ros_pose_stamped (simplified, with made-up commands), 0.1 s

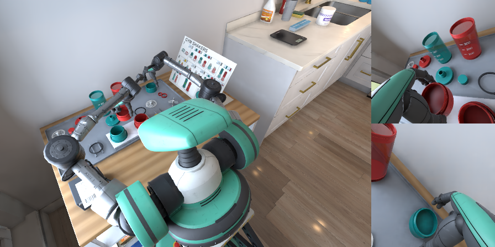R 796 -218 66, -1 0 -100, 97 26 -1, 90, tips 15 -6 124, 24 99 125, 6 99 125, -10 40 66, -22 39 60. L 593 47 125, 0 -1 -100, -82 -57 1, 65, tips 15 -7 125, 24 -87 126, 6 -87 125, -10 -42 56, -22 -42 51. Base. Camera -116 193 786, 53 -39 -75, -61 -79 -2
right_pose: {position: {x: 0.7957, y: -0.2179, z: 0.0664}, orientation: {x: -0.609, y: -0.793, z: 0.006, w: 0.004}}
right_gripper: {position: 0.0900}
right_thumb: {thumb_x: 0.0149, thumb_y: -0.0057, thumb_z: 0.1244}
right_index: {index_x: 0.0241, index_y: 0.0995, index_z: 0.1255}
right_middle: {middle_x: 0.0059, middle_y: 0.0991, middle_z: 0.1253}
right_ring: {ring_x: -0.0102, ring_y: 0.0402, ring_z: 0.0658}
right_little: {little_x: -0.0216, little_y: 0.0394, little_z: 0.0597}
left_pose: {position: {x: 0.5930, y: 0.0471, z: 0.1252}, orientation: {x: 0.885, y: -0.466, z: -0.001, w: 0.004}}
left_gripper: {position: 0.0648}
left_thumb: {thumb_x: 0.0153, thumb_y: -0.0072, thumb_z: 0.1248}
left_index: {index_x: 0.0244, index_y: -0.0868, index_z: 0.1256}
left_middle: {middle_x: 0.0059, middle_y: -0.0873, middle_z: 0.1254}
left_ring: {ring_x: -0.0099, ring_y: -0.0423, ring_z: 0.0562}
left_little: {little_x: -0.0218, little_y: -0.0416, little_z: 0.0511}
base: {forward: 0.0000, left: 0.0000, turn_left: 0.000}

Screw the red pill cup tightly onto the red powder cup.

right_pose: {position: {x: 0.7985, y: -0.2206, z: 0.0637}, orientation: {x: -0.607, y: -0.794, z: 0.004, w: 0.001}}
right_gripper: {position: 0.0896}
right_thumb: {thumb_x: 0.0150, thumb_y: -0.0057, thumb_z: 0.1244}
right_middle: {middle_x: 0.0059, middle_y: 0.0993, middle_z: 0.1253}
right_ring: {ring_x: -0.0103, ring_y: 0.0404, ring_z: 0.0653}
right_little: {little_x: -0.0212, little_y: 0.0395, little_z: 0.0594}
left_pose: {position: {x: 0.5781, y: 0.0043, z: 0.1227}, orientation: {x: 0.886, y: -0.464, z: 0.000, w: 0.006}}
left_gripper: {position: 0.0499}
left_thumb: {thumb_x: 0.0170, thumb_y: -0.0400, thumb_z: 0.1197}
left_index: {index_x: 0.0229, index_y: -0.0708, index_z: 0.1246}
left_middle: {middle_x: 0.0058, middle_y: -0.0697, middle_z: 0.1223}
left_ring: {ring_x: -0.0102, ring_y: -0.0417, ring_z: 0.0562}
left_little: {little_x: -0.0213, little_y: -0.0412, little_z: 0.0515}
base: {forward: 0.0000, left: 0.0001, turn_left: 0.000}
